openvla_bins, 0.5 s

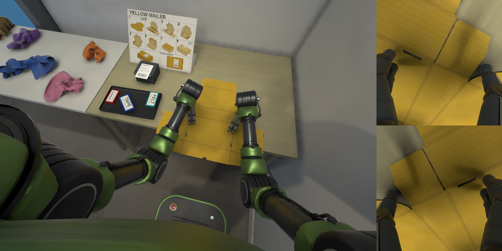R 262 -24 911, -5 56 83, -55 67 -49, 126, tips 0 -75 145, 12 74 147, -12 74 147. L 11 -77 940, 1 57 82, -11 -81 57, 126, tips 0 76 145, 12 -74 147, -12 -74 147. Base. Camera 806, 0 -49 -87

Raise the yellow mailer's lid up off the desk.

146 99 121 138 96 188 183 128 144 128 128 112 128 128 112 128 135 177 83 155 156 89 185 128 113 129 128 141 128 128 141 128 128 128 128
